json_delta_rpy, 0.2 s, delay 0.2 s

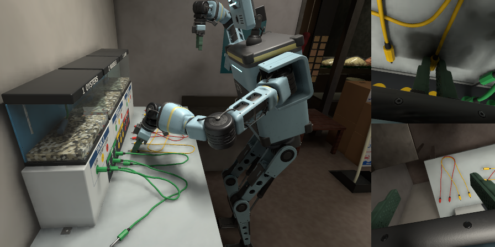R 295 -316 401, 0 0 -100, 0 100 0, 110. L 628 201 17, 49 -1 -87, 4 100 1, 11. Base. Camera 479 1061 545, -8 -90 -42, -100 7 3

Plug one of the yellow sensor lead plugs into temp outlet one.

{"left": {"position": {"x": -2.9, "y": 3.6, "z": 17.3}, "rotation": {"roll": 0.0, "pitch": 0.0, "yaw": 0.7}, "grip": 0.00}}
